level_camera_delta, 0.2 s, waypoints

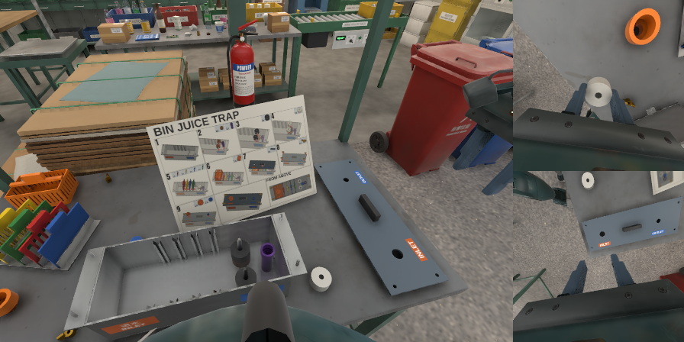R 340 256 259, 0 100 0, -22 0 97, 44. L -468 491 65, 0 100 -1, 55 1 84, 42. Base. Camera 572, 0 69 72, 100 0 0

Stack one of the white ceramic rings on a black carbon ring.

R500500500501500501500 L520450510500498500490 B500500500
